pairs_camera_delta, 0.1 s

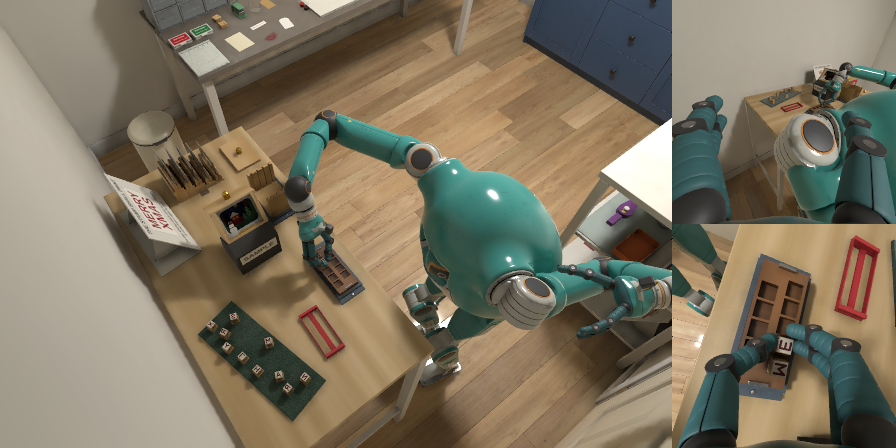R -35 106 1357, 29 85 43, -59 52 -62, 12, tips 0 -15 145, 12 11 144, -12 17 147. L 508 161 992, -99 8 9, -2 -83 56, 126, tips 0 75 145, 12 -74 147, -12 -74 147. Base. Camera 1245, -3 -55 -84

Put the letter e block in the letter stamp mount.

R: position x=+0 y=-6 z=-9 grip=+10 thumb thumb_x=+0 thumb_y=-7 thumb_z=+0 index index_x=+0 index_y=+8 index_z=+1 middle middle_x=+0 middle_y=+6 middle_z=+0 | base forward=+0 left=+0 turn_left=+0.0
